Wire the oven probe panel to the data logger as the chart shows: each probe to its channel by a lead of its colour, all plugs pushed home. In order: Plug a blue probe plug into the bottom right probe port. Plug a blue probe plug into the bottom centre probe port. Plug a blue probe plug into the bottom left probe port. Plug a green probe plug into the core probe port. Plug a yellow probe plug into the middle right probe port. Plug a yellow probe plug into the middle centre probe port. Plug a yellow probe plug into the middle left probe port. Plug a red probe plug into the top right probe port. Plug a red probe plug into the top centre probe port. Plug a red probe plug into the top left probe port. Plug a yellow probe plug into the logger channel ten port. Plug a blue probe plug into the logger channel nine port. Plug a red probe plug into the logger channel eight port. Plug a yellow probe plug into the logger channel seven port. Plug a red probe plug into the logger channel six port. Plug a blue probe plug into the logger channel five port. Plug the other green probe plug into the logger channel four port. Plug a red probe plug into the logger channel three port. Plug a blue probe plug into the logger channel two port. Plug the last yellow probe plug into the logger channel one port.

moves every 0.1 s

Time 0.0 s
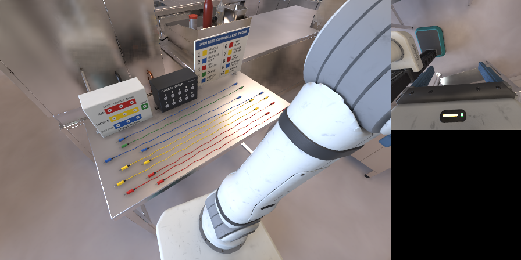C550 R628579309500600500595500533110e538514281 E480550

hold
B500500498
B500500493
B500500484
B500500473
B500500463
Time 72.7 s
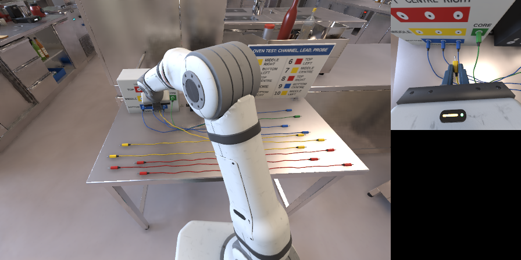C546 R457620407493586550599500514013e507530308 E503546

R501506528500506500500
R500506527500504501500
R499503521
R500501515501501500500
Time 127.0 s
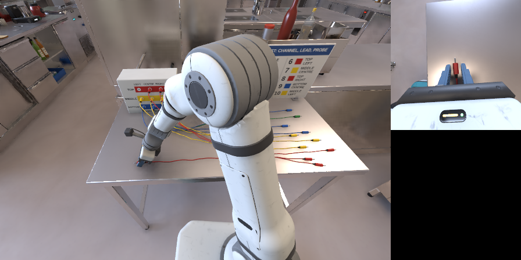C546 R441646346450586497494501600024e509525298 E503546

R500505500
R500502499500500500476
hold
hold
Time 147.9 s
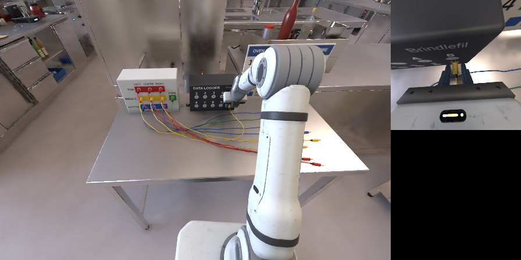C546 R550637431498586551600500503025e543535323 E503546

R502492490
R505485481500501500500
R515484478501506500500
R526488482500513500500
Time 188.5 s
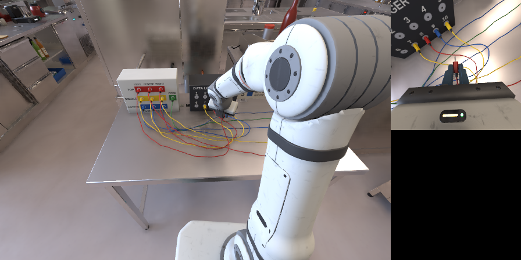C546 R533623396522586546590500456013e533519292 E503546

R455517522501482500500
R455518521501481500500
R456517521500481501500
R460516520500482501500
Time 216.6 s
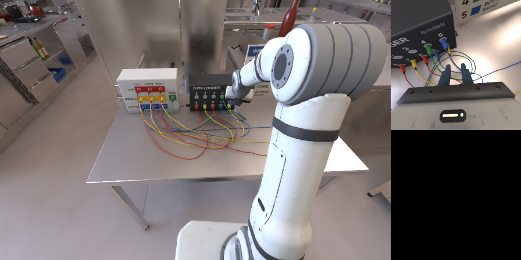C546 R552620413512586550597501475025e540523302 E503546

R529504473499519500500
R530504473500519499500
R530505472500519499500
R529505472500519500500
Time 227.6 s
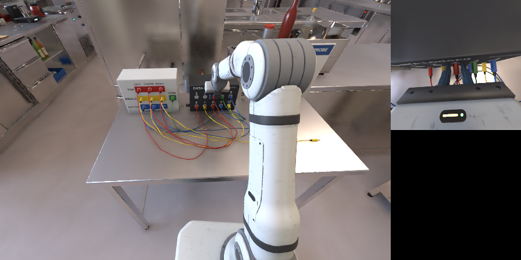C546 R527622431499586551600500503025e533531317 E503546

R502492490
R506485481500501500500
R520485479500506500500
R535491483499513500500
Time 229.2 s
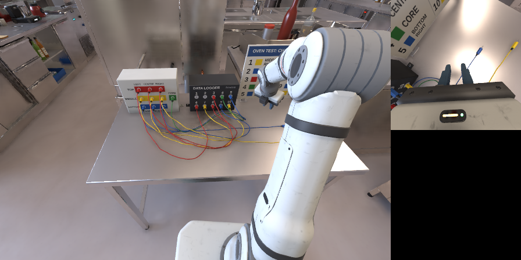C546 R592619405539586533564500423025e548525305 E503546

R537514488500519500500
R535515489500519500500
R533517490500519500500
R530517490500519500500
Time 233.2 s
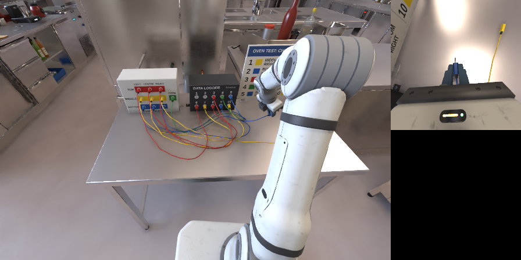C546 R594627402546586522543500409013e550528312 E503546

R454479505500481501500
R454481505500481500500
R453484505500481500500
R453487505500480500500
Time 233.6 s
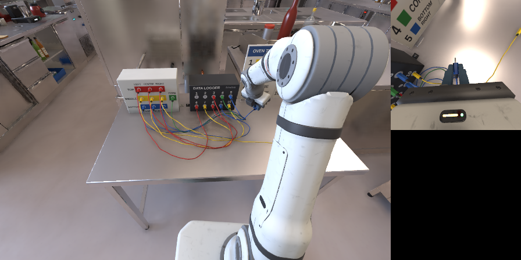C546 R574619405538586534566500425013e543523304 E503546

R453490505500480501500
R453492505500481501500
R453495505500481500500
R453498504500481500500
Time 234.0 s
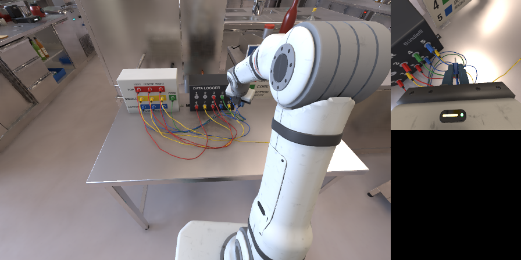C546 R553616407527586543585500448013e538521299 E503546

R453501504500481501500
R453503504500480501500
R452505504500480500500
R453506504500481500500
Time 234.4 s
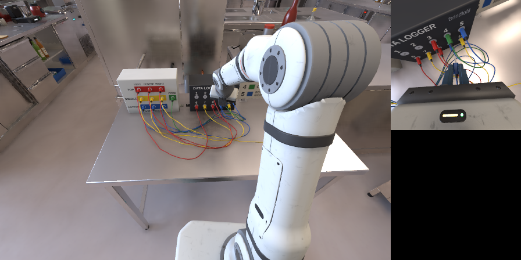C546 R533617409514586549597500474013e534521299 E503546

R456506505500481500500
R460506507500481501500
R469507512500485501500
R478507518500490500500
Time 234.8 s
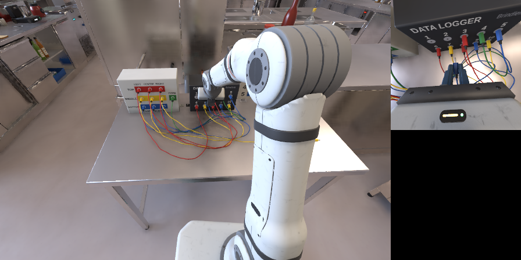C546 R518620414501586551600500498013e531523303 E503546

R488507523500493500500
R495506525500495500500
R499503521
R499501515
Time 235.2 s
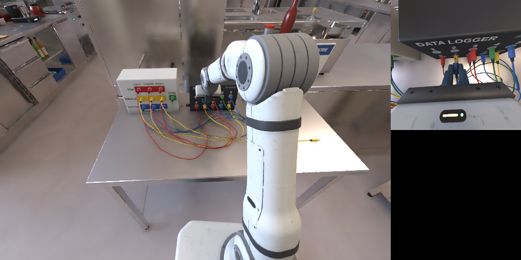C546 R515623423498586550600500504013e529527311 E503546

R500500508
hold
hold
R500499499
hold
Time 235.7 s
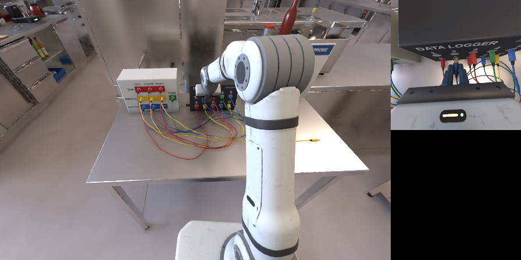C546 R515623425498586551600500504013e529528313 E503546

hold
R499500503
R499499507
R499500509
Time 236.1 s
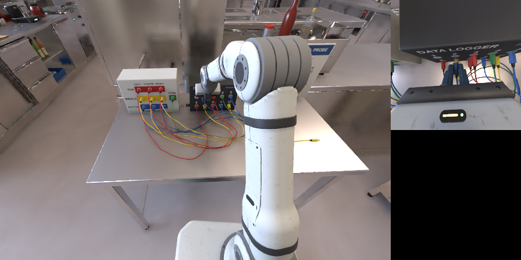C546 R515622427498586551600500504013e529529314 E503546

R500500509
R500500509
R499500511
R499500512
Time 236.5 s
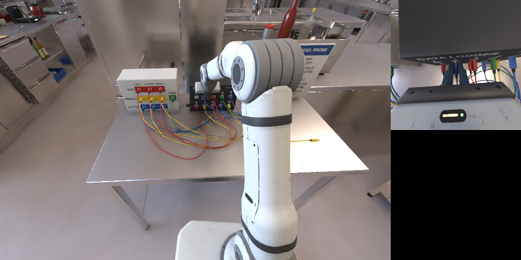C546 R515622430499587550600499504013e529531317 E503546

R499500512
R499500512
hold
hold
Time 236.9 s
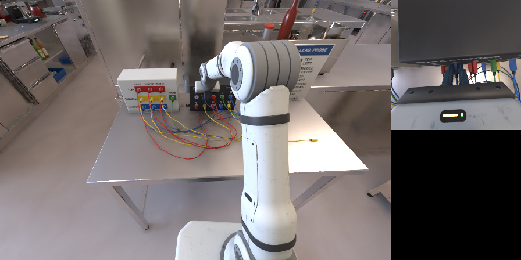C546 R515622431499587549600499504013e529532319 E503546

R499500504
R500500500
hold
hold
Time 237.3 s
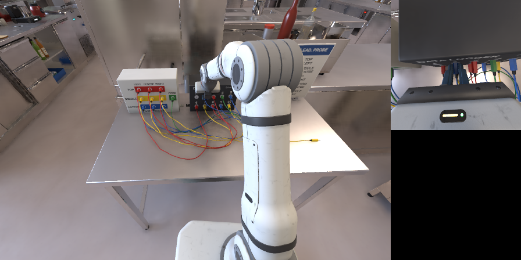C546 R515623430498586551600500504013e529531317 E503546

R500499500501500501512
R500499501
R500499501500500500500
hold
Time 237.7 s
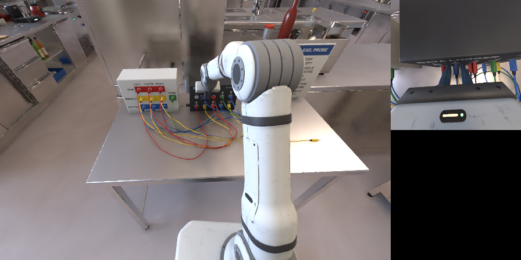C546 R515622431498586551600500504025e529531317 E503546

hold
R500500500
hold
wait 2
R501492490
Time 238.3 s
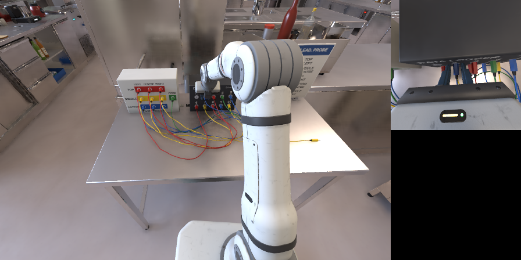C546 R515622430498586551600500504025e529531317 E503546

R506486480500501500500
R520488475500506500500
R535497477500513500500
R546503478500516500500
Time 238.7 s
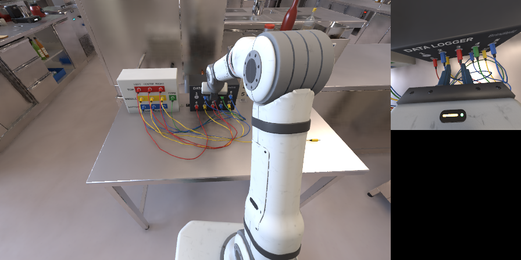C546 R525619420504586551600500491025e532526308 E503546

R550503477500518500500
R552503476500519500500
R552505477499518500500
R552505477499518500500
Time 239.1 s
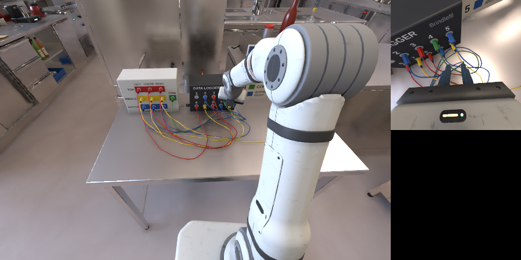C546 R548621410517586548594501466025e537522302 E503546

R552504477500519499500
R552504477500519499500
R552505478500519500500
R553505479499519500500
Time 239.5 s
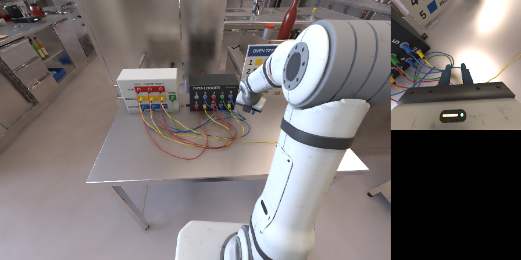C546 R570623400529586541581501441025e542521298 E503546

R553505479499519499500
R553505480500519499500
R552505481500519500500
R552505482499519500500
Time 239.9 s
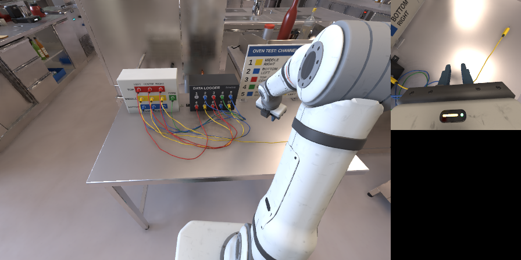C546 R592625391540586531561501421025e547521298 E503546

R552504483499519499500
R552504483500519499500
R552505484500519500500
R552505484500519500500
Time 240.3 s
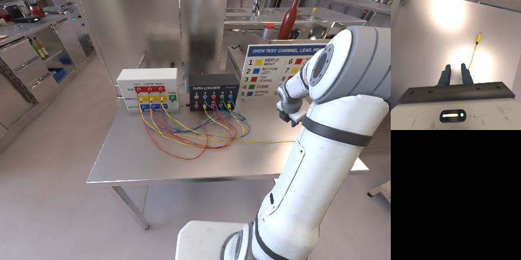C546 R615627383546587519536500407025e554523301 E503546

R551505485500519499500
R550504485500519499500
R548505486500519500500
R541507488500516500500
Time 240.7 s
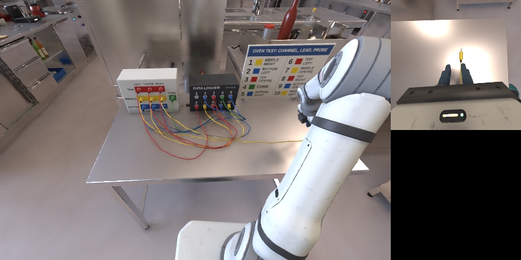C546 R636629376550587505509501400025e563528305 E503546

R532510491500513499500
R521514494499511499500
R512517497500509500500
R505512499500505500500
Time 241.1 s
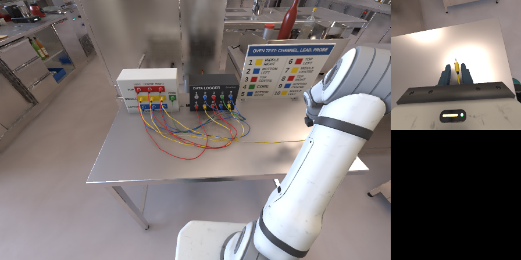C546 R644636373550587497494500400025e570533310 E503546

hold
hold
hold
hold
R501507500500498500500
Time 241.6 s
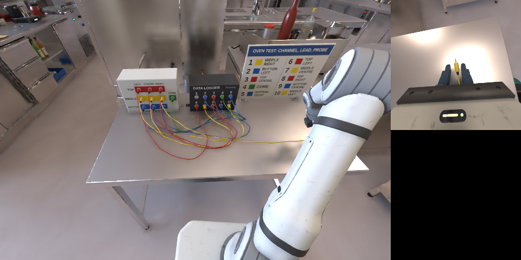C546 R644636374550586497494500400025e570533311 E503546

R502513500500495500500
R503517499500495500500
R502516499500496500500
R501514500
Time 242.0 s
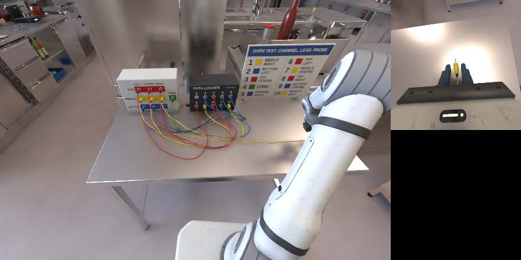C546 R645642373550586500500500400025e572535312 E503546

R500512500
R499508500
R499505500
hold
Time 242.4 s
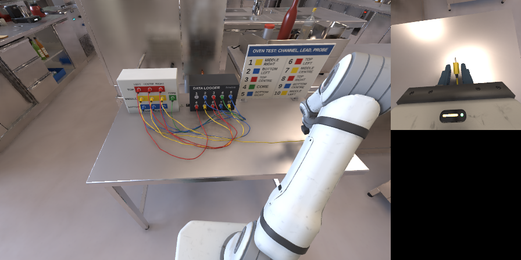C546 R645646374550586500501500400025e573536314 E503546

R500501500
R500501500500500500476
hold
hold
hold
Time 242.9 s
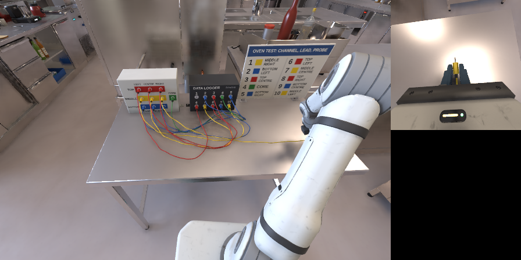C546 R645646374551586500501500400014e573536314 E503546

hold
hold
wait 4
R496489501500498500500
R490478502500495500500
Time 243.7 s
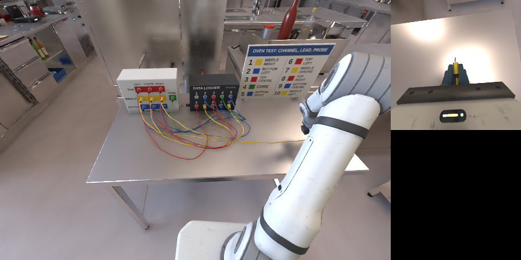C546 R644645374551586501502500400013e572535313 E503546

R476473505500490500500
R464475508500487500500
R454478511500485500500
R450480513500484501500
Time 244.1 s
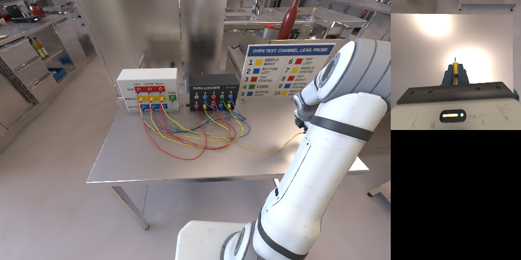C546 R630634377550586510520500402013e563528306 E503546

R450482513500484501500
R450482513500484500500
R449482513500484500500
R448482513500484501500
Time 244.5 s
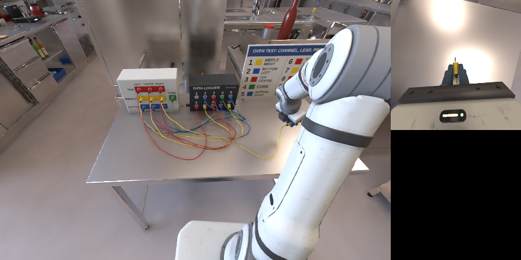C546 R608626384546586521542500409013e552522299 E503546

R448484513500484501500
R448485513500484500500
R447487513500484500500
R447489513500484501500
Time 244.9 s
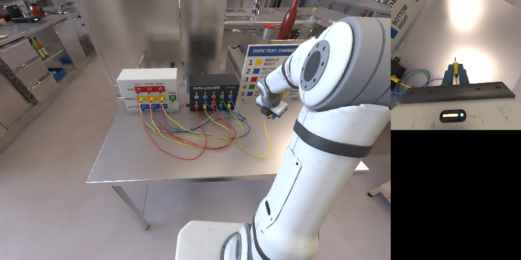C546 R586619390540586532563499422013e545519293 E503546

R446492513500483501500
R446493514500483501500
R445495514500483501500
R445497514501483500500
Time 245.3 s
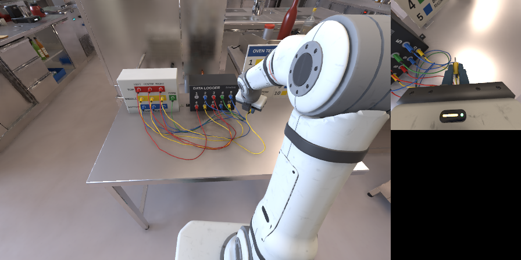C546 R562616396531586540580500440013e539518291 E503546

R445500513501483500500
R445502513500483501500
R445503513500483501500
R445504513500483500500
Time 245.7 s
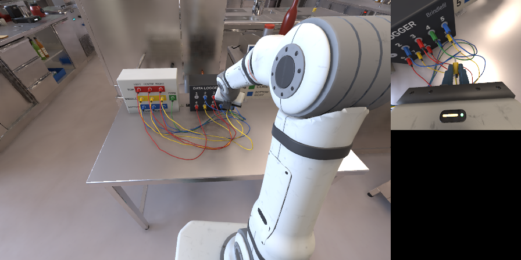C546 R539617402520586547592500462013e535519293 E503546

R445504513500483500500
R445505513500483501500
R447506514500483501500
R452506515500483500500
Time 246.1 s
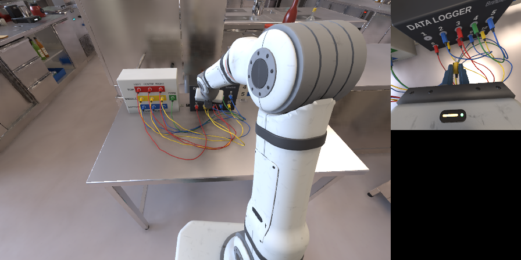C546 R515619408507586550599500486013e529522299 E503546

R464506519500487500500
R477507523500491501500
R489507525500494501500
R496506525501496500500
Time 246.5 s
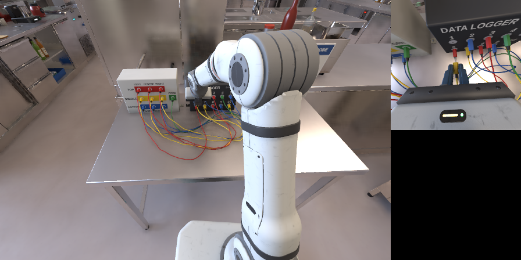C546 R504622417499586551600500501013e525526308 E503546

R499503520501497500500
R499501515
R500500508
hold
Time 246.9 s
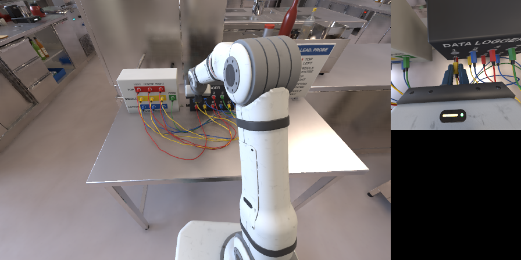C546 R504623424498586551600500504013e525529313 E503546

hold
hold
hold
R500499503
R500499507
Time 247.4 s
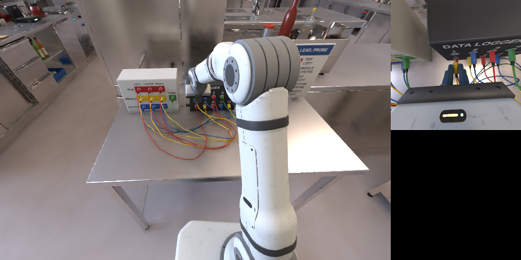C546 R504622425498586551600500504013e525529313 E503546

R500500509
R499500509
R499499509
R500500511
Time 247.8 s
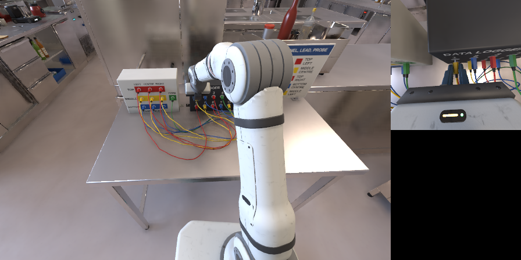C546 R504622428498586551600500504013e524531316 E503546

R500500512
R500500512
R500500512
hold
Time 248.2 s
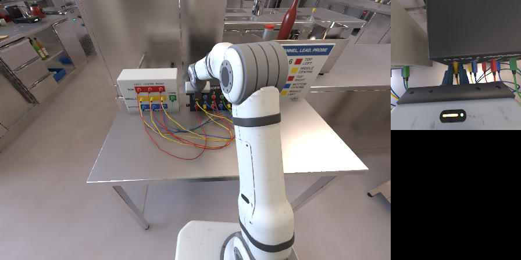C546 R504622431498587550600500504013e524533319 E503546

hold
R500500504
R500500500
hold
